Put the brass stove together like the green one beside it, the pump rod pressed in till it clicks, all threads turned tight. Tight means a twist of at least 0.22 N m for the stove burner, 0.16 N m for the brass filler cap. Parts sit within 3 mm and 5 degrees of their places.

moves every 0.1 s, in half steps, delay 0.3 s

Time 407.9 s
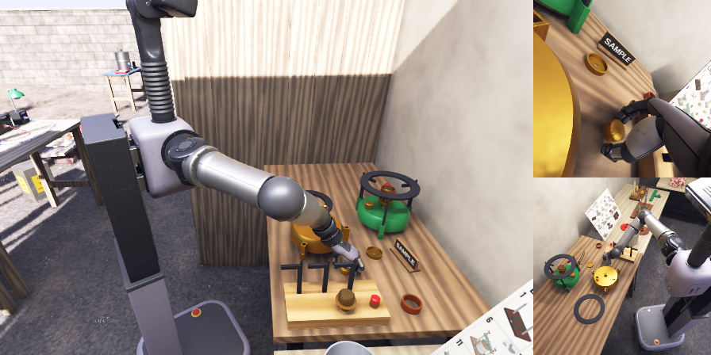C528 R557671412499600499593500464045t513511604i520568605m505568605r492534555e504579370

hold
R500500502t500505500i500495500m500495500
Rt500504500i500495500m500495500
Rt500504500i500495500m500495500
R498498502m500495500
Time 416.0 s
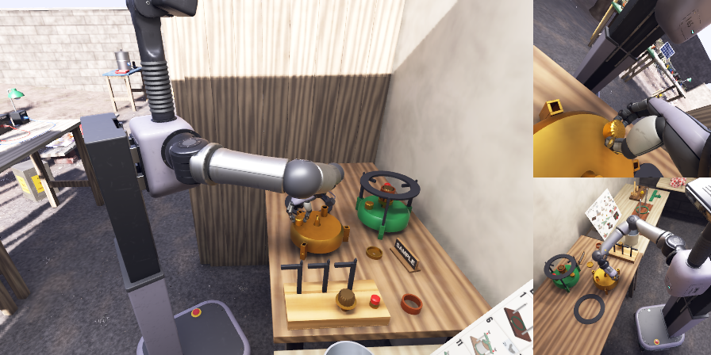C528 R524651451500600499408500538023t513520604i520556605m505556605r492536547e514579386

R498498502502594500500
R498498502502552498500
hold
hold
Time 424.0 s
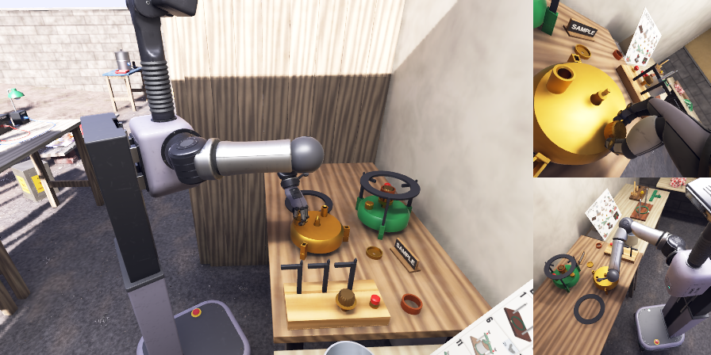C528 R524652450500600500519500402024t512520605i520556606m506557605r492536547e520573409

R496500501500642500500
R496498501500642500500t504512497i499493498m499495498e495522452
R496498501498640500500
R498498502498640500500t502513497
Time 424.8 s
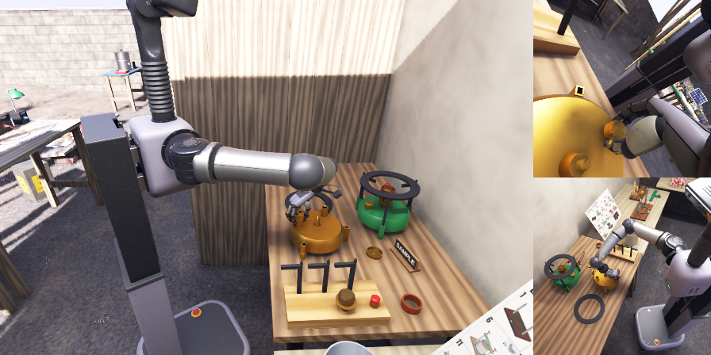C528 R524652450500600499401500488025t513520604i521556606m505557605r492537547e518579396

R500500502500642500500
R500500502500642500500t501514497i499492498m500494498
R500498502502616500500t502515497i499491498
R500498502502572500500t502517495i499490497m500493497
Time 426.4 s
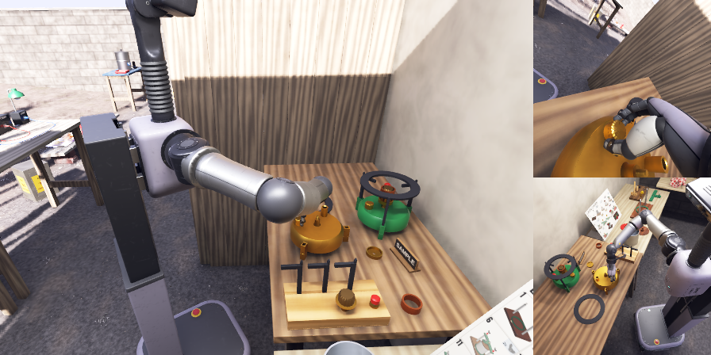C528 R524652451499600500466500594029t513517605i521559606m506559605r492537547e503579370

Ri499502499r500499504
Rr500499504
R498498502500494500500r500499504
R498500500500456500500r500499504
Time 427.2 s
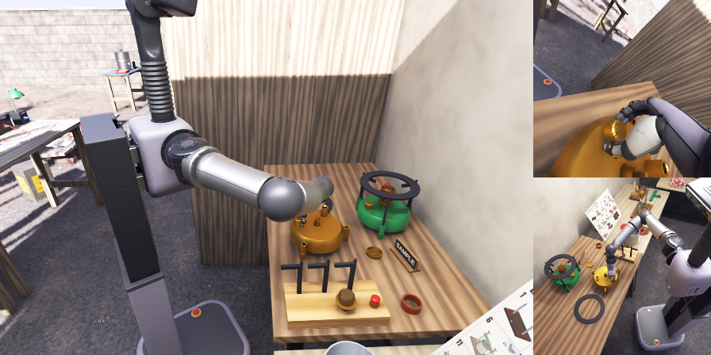C528 R524652450500600499448501585036t513515605i520563605m506563605r492534555e506579373

R499496504502360502500
R498496502500360502500
R498498500500358500500e526508584
R498498500500358500500
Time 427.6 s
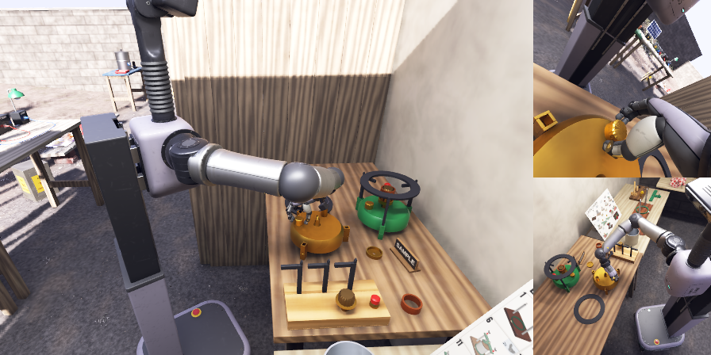C528 R524652450500600500402500522036t513515605i520563605m506563605r492534556e516578390

R498498500500360500500
R498498502500360500500
R498498502500360500500
R498498502500360500500
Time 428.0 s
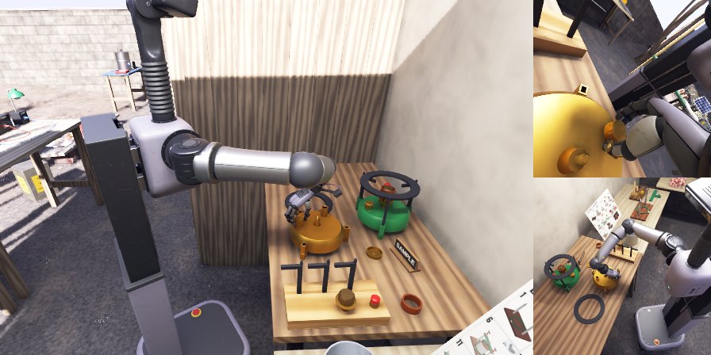C528 R524652450500600500418500443036t513515605i520563605m506563605r492534556e519578404

R498498500500360500500e501484515
R498498500500360500500
R498498502500360500500
R500498502500360500500
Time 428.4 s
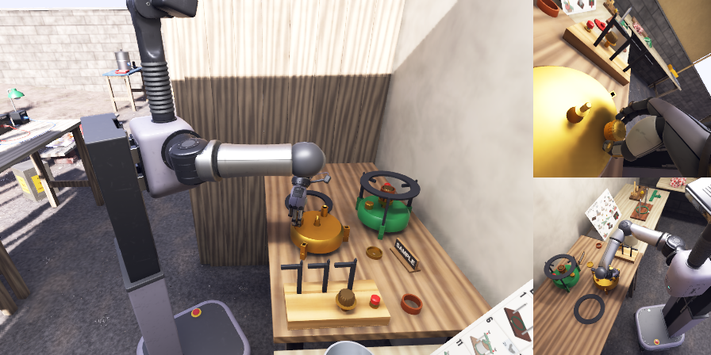C528 R524652450500600500486500401036t513515605i520563605m506563605r492534556e520575409

R500498502500360500500
R498498502500360500500e485474439
R498498502500360500500
R497498503500358500500e468484398
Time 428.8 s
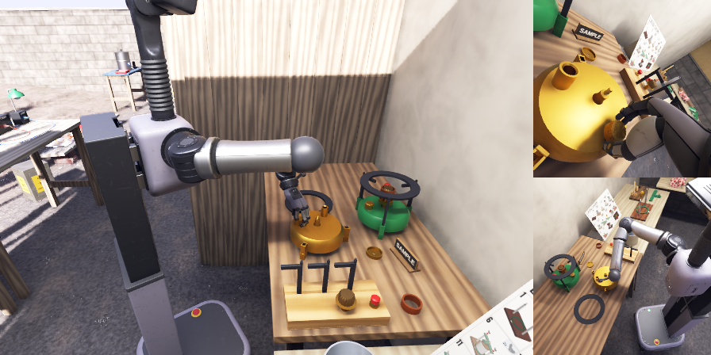C528 R524652450499600500562500422036t513515605i520563605m506563605r492534556e519571405

R497496503500358500500
R495496503500358500500e440506367
R495496503500366498500
R495498503503404497500
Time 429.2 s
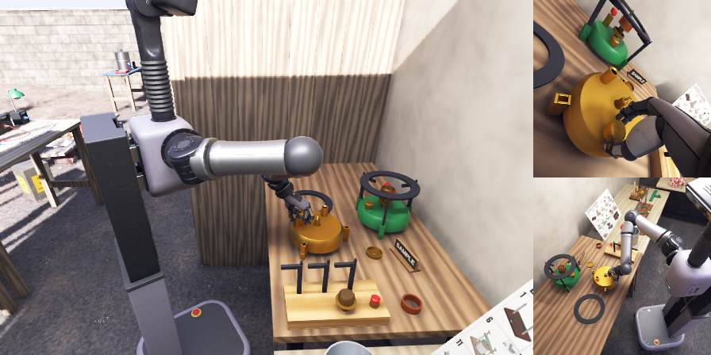C528 R524652450499600500600501492036t513515605i520563605m506563605r492534556e515567390

R497498503503448497500
hold
hold
hold
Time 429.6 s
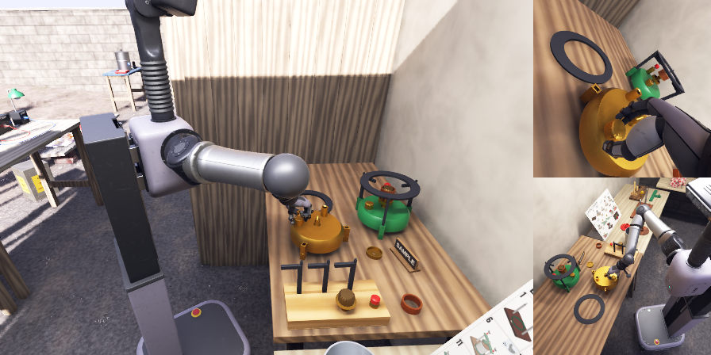C528 R524652450500600500586500551036t513515605i520563605m506563605r492534556e506569373

R500500500
Rt500505500i500496500m500495500
hold
Rt500505500i500496500m500495500
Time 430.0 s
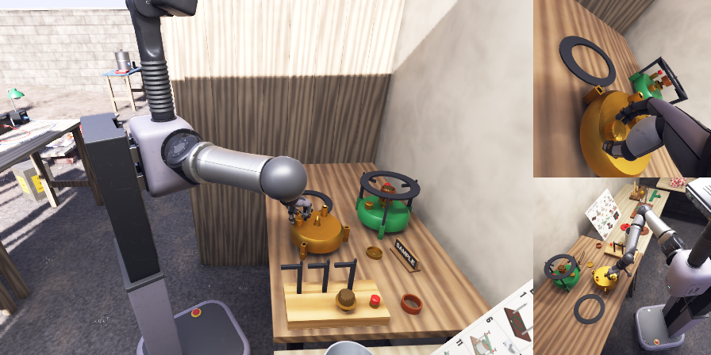C528 R524652451500600500585500553036t513515605i520563605m506563605r492534556e505569373

Rt500505500i500496500m500495500
Rt500499500i500496500m500499500
Rt500499500i500498501
Rt500507499i500499500m500496499r500500499
Rt501513497i499496499m499494498r500500497
hold
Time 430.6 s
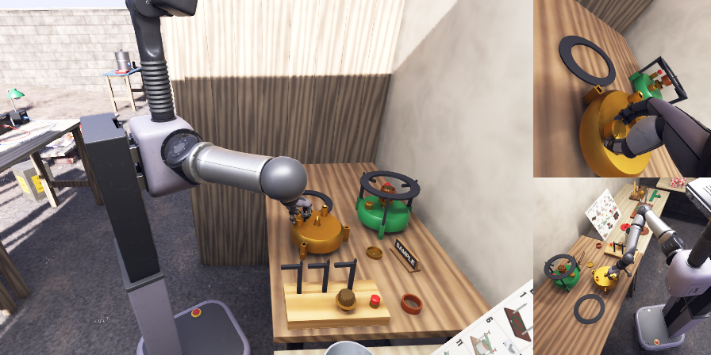C528 R524652451500600500585500552028t512518605i520558606m506559606r492534556e505569373

Rt501513497i499494498m500493497
R500498502498524502500r500500498
R500500500498568502500m500493498r500500498
R500500500498608500500t501512497r500500498
R500500502500632498500
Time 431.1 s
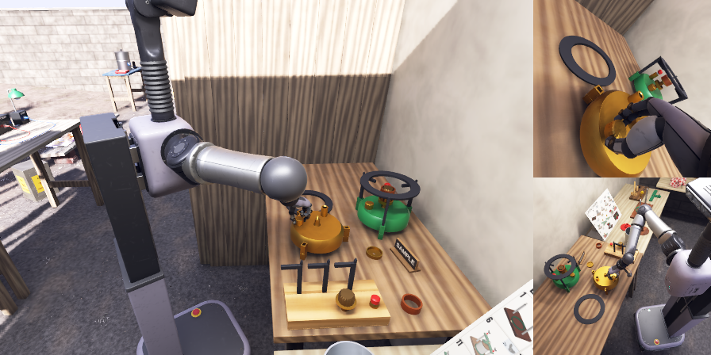C528 R524652450500600500585500552024t512521604i520558605m505558605r492534553e506569374

R500498502500640498500r500500498e552508623
R498498500500640498500t501514497m500493498
R498498500498640498500t501516496i499494499m500492498r500500498
R498498500498640500500t501517495i499493498m500492497r500501498
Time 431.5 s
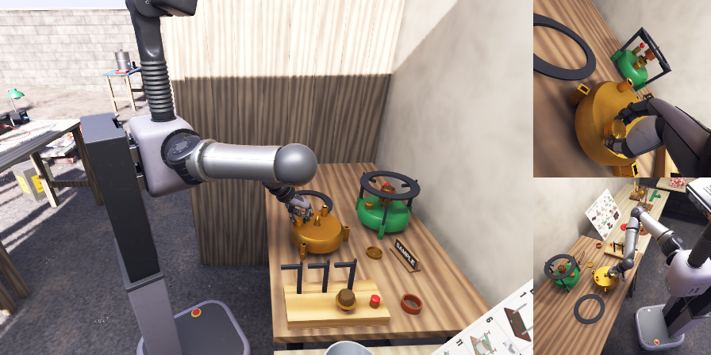C528 R524652450499600500600501495025t513520605i520557605m505557605r492534551e515567392

R498498502498642500500t501518495i499493499
R498500500498642500500e509532543
R496500499498642500500i499494499r500501499
R496500499500640500500
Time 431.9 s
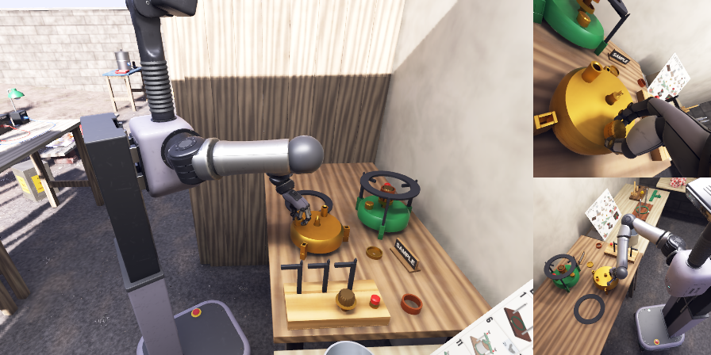C528 R524652450500600500565500424024t512520605i520557605m505557605r492534548e519571406

R496500501500640500500
R496498501500640500500
R496498501498642500500e497524467
R496500501498642500500
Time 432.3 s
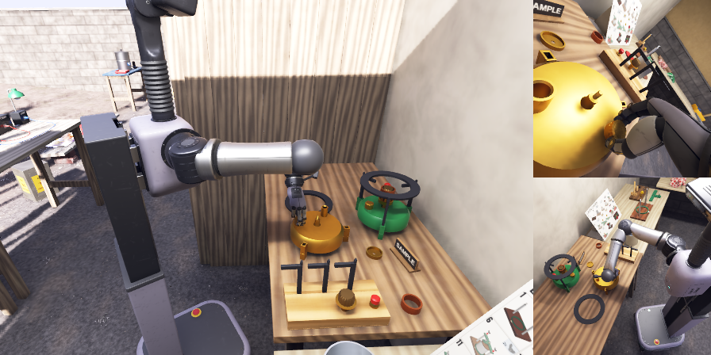C528 R524652450500600500488500401024t511520604i520557605m505557605r492536547e520576409

R496498501498640500500
R498498502500640500500
R498498502500640498500
R498500502500640498500
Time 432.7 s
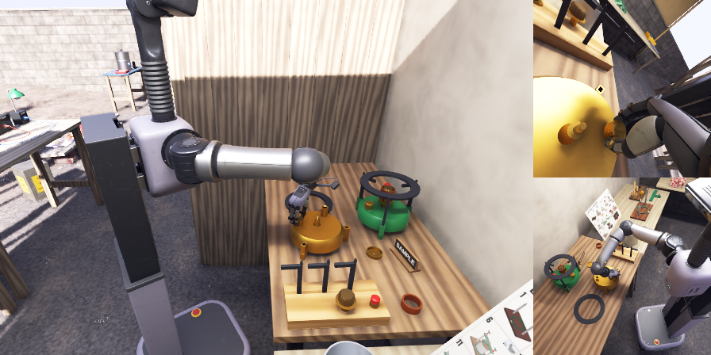C528 R524652450500600500419499441024t512520604i520557605m506557605r492536547e519579402

R498498502500640500500t503517495i499493498r500501500
R498500502500640500500
R498500502500642500500
R498500502500642500500
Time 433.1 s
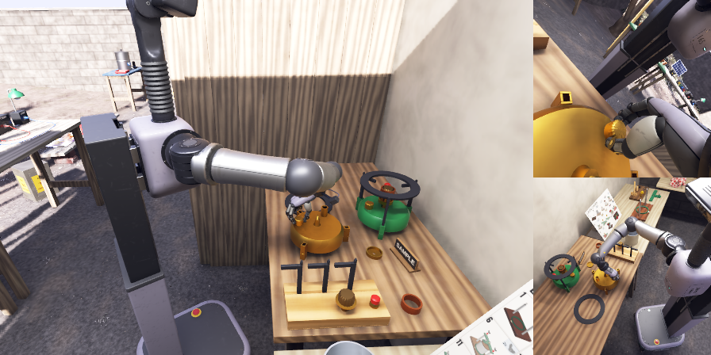C528 R524652450500600500402500519024t512521604i520557605m506557605r492536547e515580388

R498498502502616500500
R500498502502572500500
R499496506502532500500t500508498m500497499
R499498504i500498500m500498500
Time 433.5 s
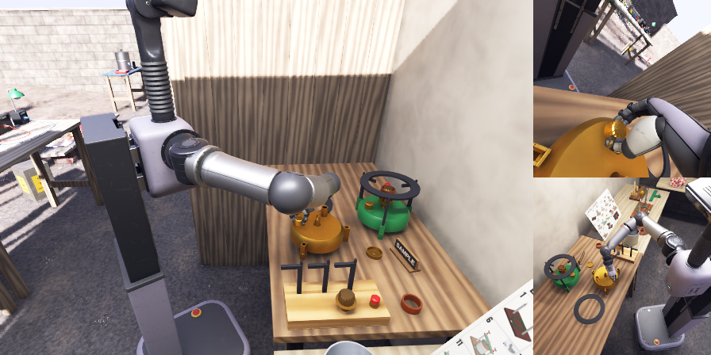C528 R524652450501600499447501585017t512524604i519554604m505553604r492536547e505580372

Rt498491505i501501502m500500503r500497509
Rt499493505i501501502
Rt499495503i501499501m500499502r500498507
Rt500502501i500496500m500496500
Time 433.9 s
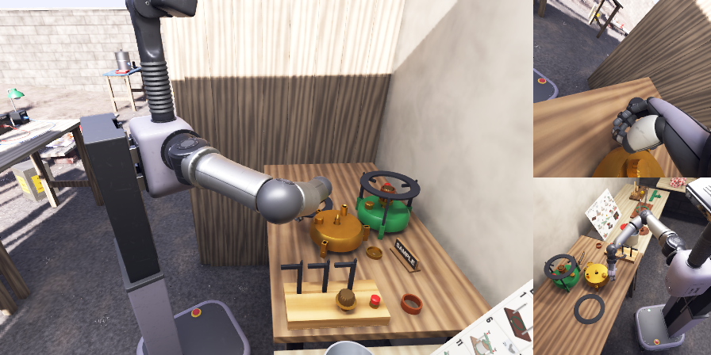C528 R524652451500600500466500594000t514538600i519550603m505548602r492536547e503580369

Rt500505500i500495500m500495500
Ri500496500m500495500
R500494502500498500500t500492500i500506500m500508500
R500476502500490500500t500482500i500515500m500518500
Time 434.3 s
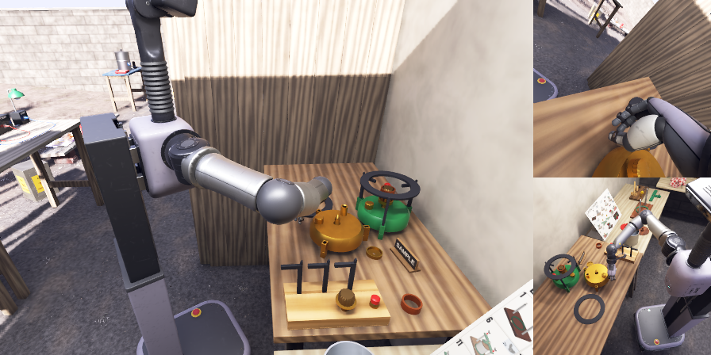C528 R524652451500600500466500594003t513532604i520549605m505547605r492534555e503580369

R502462502500476500500t500477500i500521500m500523500
R506464501500452500500
R508474502500430500500
R511484505500416500500
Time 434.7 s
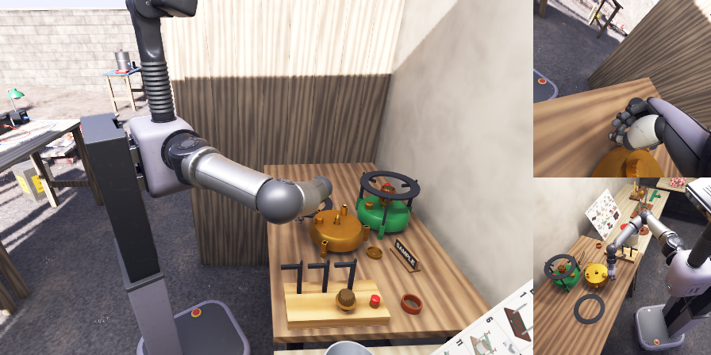C528 R524650451500600500464500593019t513524605i520556605m505556605r492534555e503579369

R511488505500412500500
R511490505500412500500
R509490504500412500500
R510492502500412500500
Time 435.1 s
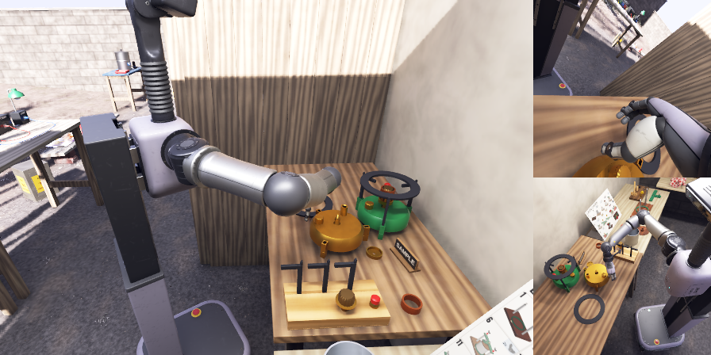C528 R526646451500600500431500572044t512511605i520568605m505568605r492534555e510577378

R510492502500410500500
R512492503498410498500
R511492505498412498500
R509494504500412500500e517500561
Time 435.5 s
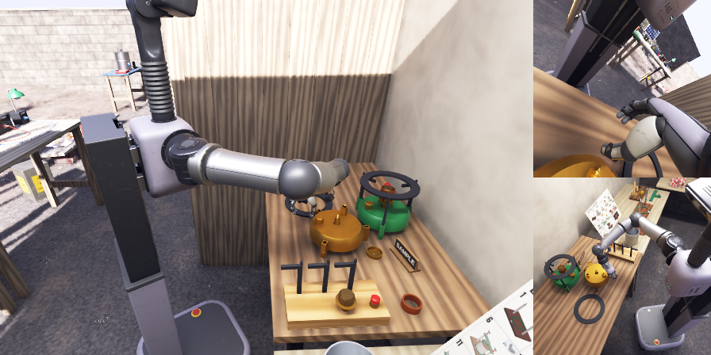C528 R528645451500600500404500529045t512511605i520568605m505568605r492534555e515576390

R510494502500412500500e514500556
R510494502500412500500e511498552
R510494502498412500500e508494547
R510494502498412500500
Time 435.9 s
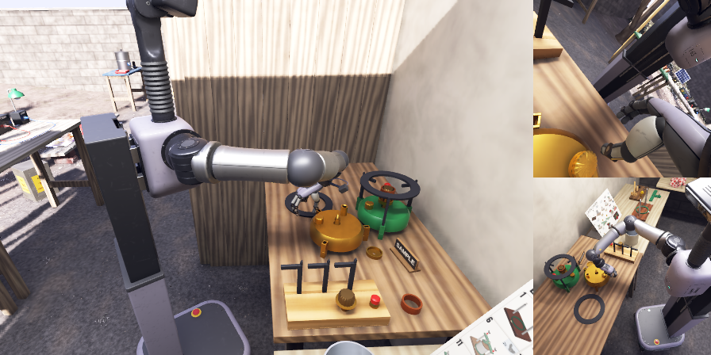C528 R530644451500600500403500477045t512511605i520568605m505568605r492534555e519576401

R510494502500410500500e502478535
R510494502500410500500e501470533
R510494502500412498500e498458528
R510496502500412498500e497460524
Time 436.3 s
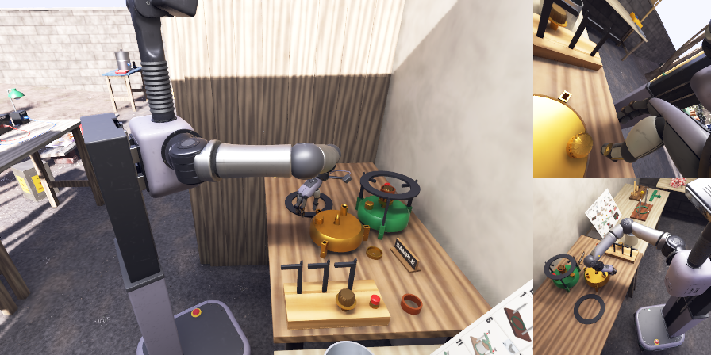C528 R532643452500600500427500432045t512511605i520568605m505568605r492534555e520574408

R510496502500412500500
R510496502500412500500
R510494502500412500500
R510496502500412500500
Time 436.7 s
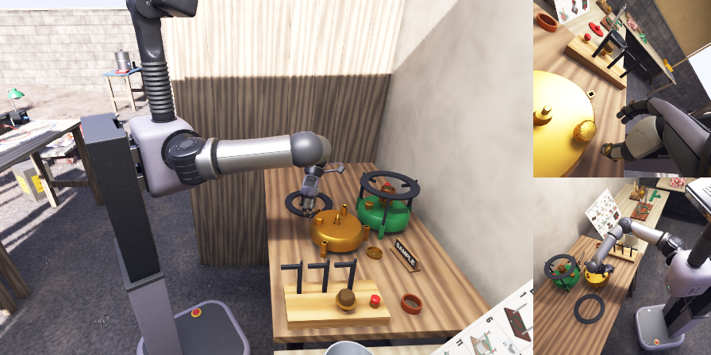C528 R534643452501600500470501405045t512511605i520568605m505568605r492534555e519568412

R509496504500410500500
R509496504498410500500
R509496504498412498500
R510498502500412498500
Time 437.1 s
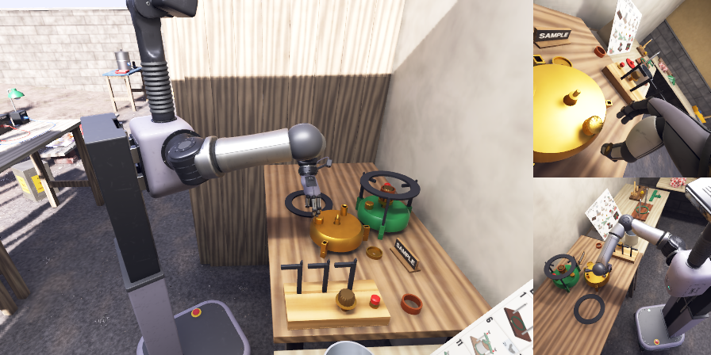C528 R536642452500600501521501402045t512511605i520568605m505568605r492534555e518564410

R510498502500412500500
R510498502500412500500e487496440
R510498502500412500500
R510500502500414500500
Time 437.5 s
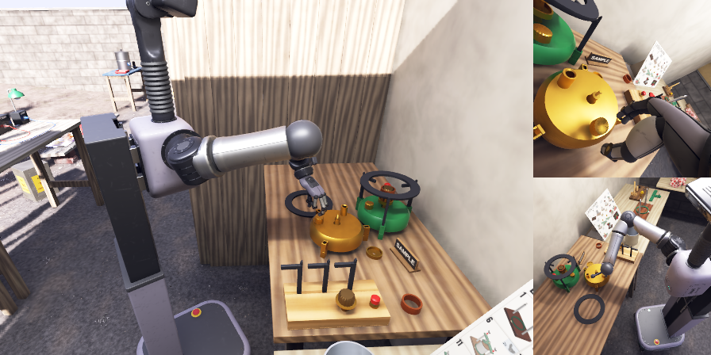C528 R538642452500600500567500426045t512511605i520568605m505568605r492534555e517561403

R510502502500416500500
R507504504498426498500
R505510503500440498500
R502518502500460500500
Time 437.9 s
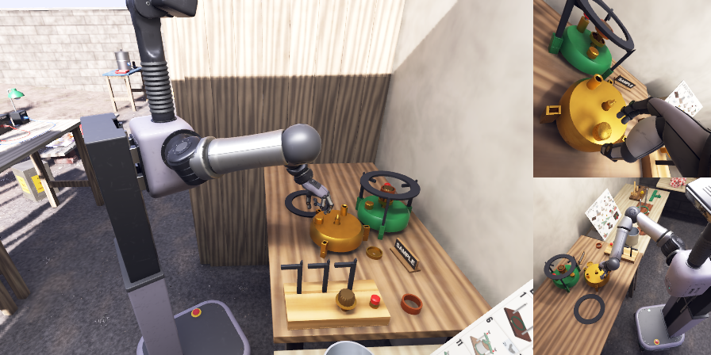C528 R540642453500600500595500468045t512511605i520568605m505568605r492534555e514561392

R502524500500480500500
R500520500
hold
hold
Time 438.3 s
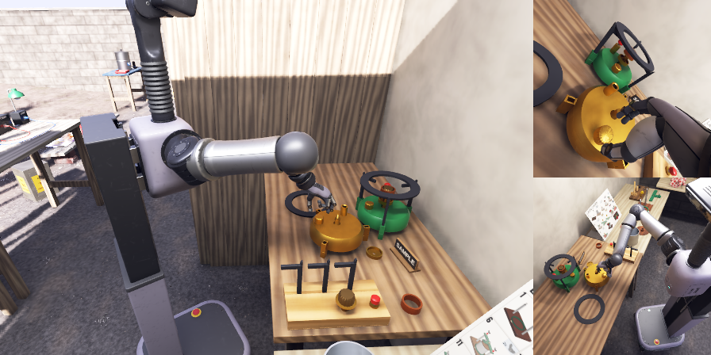C528 R541644453500600500600500501045t512511605i520568605m505568605r492534555e512563387

hold
R498514502500500500500t500502500i500498500m500498500
R498528500t500505500
R498534500t500502500i500499500m500499500
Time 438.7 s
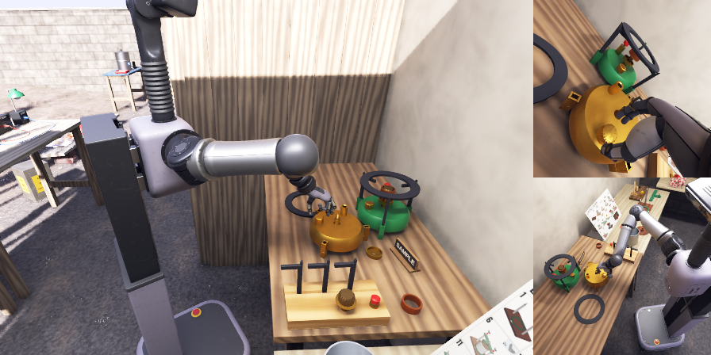C528 R542646453500600500600500503045t512511605i520568605m505568605r492534555e512563387

R500530500i500499500
hold
R498508502
R498502502
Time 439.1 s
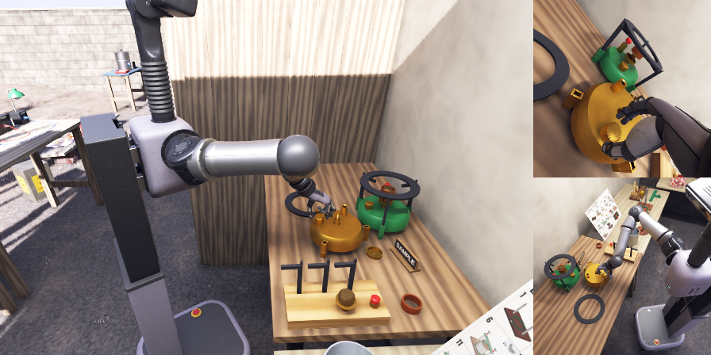C528 R542651453500600500600500503040t513513605i520566605m505566605r492534555e514565389

hold
hold
hold
Rt500505500i500495500m500495500
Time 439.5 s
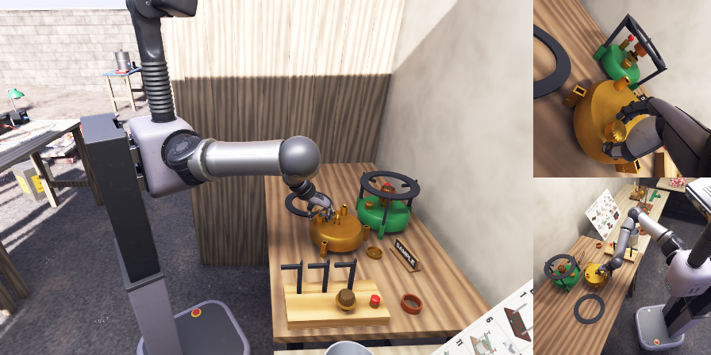C528 R542653453500600500600500503041t513513605i520566605m505567605r492534555e514565390

hold
Ri500495500m500495500
Rt500505500i500495500m500495500
Rt500504500i500495500m500495500
Rt500504500i500495500m500495500
Rt500499500i500495500m500499500
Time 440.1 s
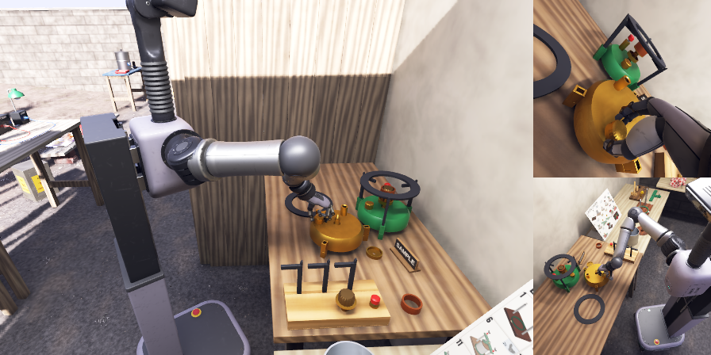C528 R542653453500600500600500503031t513517605i520561605m505562605r492534555e514565390

Rt500507499i500497500m500497499
Rt502519495i499493498m500492497r500500498
Rt503528490i498488496m499487495
R498498502500524500500t502522493i498490497m499489496r500500497e507506514
R500498500500568502500t502522493i498489497m500488496
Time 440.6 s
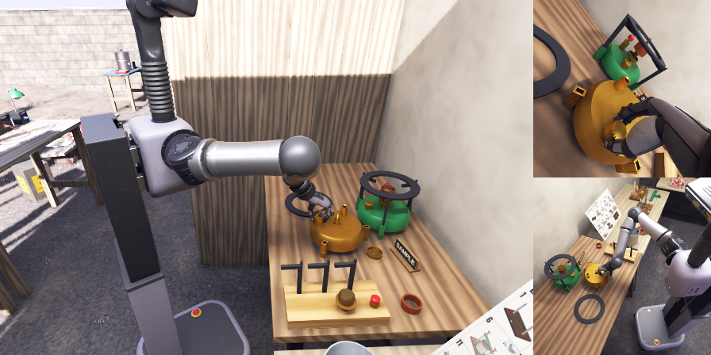C528 R542653453500600500600500503025t513520605i520556606m505558605r492534555e514565390

R500498500500608502500i498488496r500500498
R500498500498632500500t502523492m500488496r500500498
R498498502498638500500t502526491i498487496m499487495r500500498
R498498502498640500500t503529489i498487496m499486495r500500498
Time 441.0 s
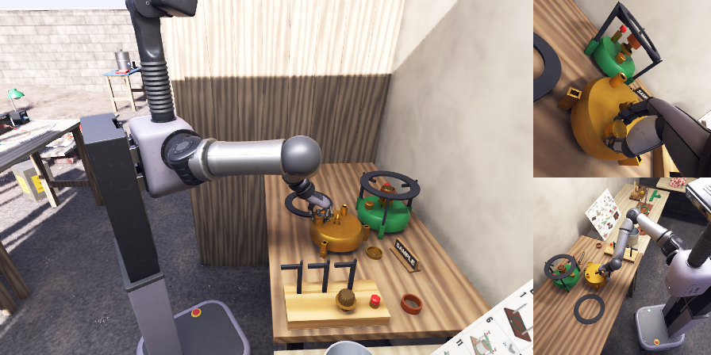C528 R542653453499600501596501473023t513521605i520556605m505557605r492534552e516566396

R496498501498640500500t504531487i498485495m500485494r500500498e511534568
R496498501498640500500r500500498
R496498501500640500500r500501498
R496498501500640500500
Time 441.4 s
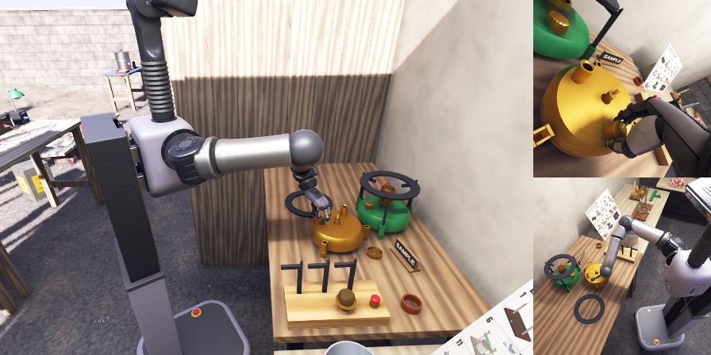C528 R542653453500600500547500411023t512521605i520556605m504557605r492534550e519570411

R496498501500640500500
R496498501500640500500
R496498501500640500500r500501499
R496498501500640500500
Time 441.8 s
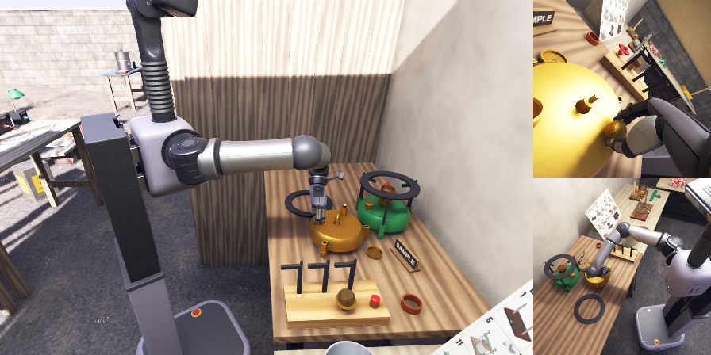C528 R542653452500600500467500406022t512522604i520556605m505557605r492535548e520576416

R495498503498638500500
R495498503498632500500
R495498503500614500500
R497498503500586500500
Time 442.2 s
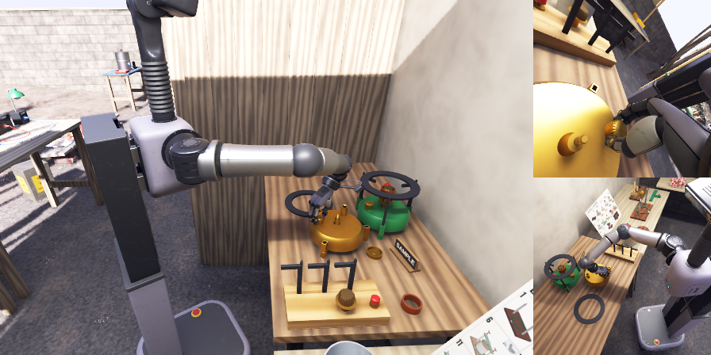C528 R542653452500600500409500459022t513522604i521556605m505557605r492536547e520580412

R497498503500560500500
R497498503500546500500e492504463
R497498503500542500500
R497498503500542500500
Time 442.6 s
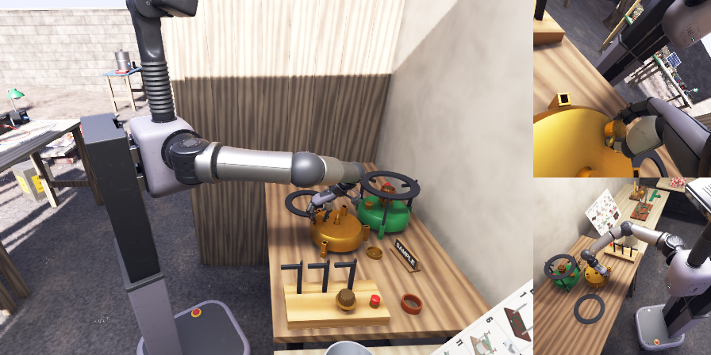C528 R542653452499600500401500514022t513522604i521556605m505557605r492536547e519580403

R497498503500540500500
R497498503500540498500
R497498503500540498500
R497498503500540498500
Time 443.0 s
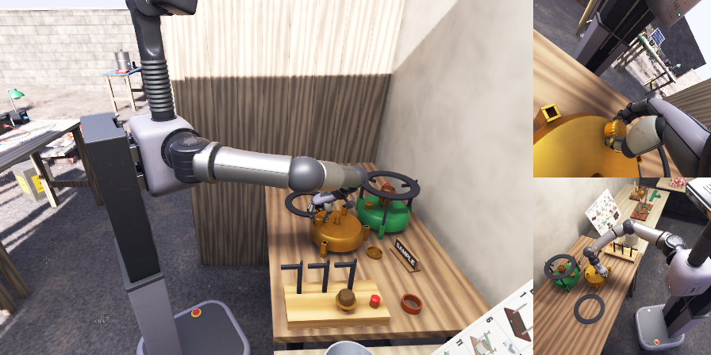C528 R542653452499600500408499539023t513521604i521556605m505557605r492536547e518581398

R497498503500540500500
R497498503500542500500
R497498503500542500500
R497498503500540498500
